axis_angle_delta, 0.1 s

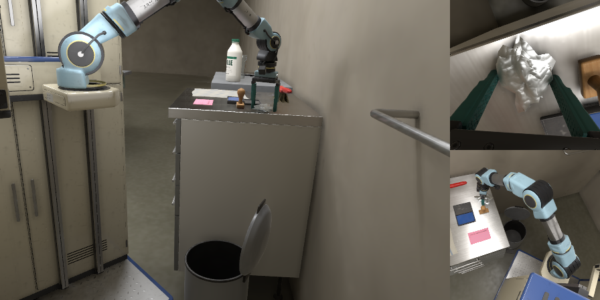R 767 -338 883, 7 3 -100, -37 93 0, 77. Camera -257 -1142 1110, 68 67 -30, 71 -70 6

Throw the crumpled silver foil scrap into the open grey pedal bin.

position: 0.0 0.0 -0.1; rotation: -0.51 0.74 0.44 0.1; gripper: 7.4
